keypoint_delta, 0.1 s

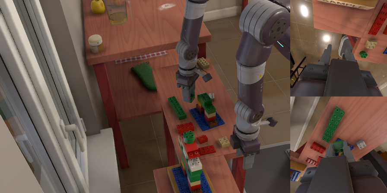R 67 917 1033, 0 100 0, 52 0 86, 30. L 213 917 701, 0 100 0, -18 0 98, 45. Base. Camera 1759, -8 65 75, 99 12 0

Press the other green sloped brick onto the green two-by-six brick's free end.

R501493492518500524482500477 L500500500 B500500500
